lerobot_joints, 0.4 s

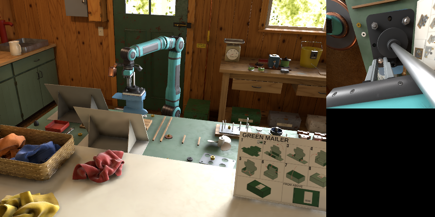R joints 24 -7 100 0 88 61, 539 -210 280, -1 0 -100, 100 9 -1, 17. Base. Camera 2325 427 967, -89 -20 -41, -22 97 2
{"j1.pos": 23.7, "j2.pos": -7.1, "j3.pos": 99.7, "j4.pos": -0.1, "j5.pos": 87.6, "j6.pos": 61.3, "grip.pos": 15, "forward.pos": 0.0, "left.pos": 0.0, "turn_left.pos": 0.0}

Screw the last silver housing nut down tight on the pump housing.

{"j1.pos": 23.8, "j2.pos": -7.4, "j3.pos": 100.0, "j4.pos": 0.1, "j5.pos": 87.1, "j6.pos": 66.8, "grip.pos": 6, "forward.pos": 0.0, "left.pos": 0.1, "turn_left.pos": 0.0}
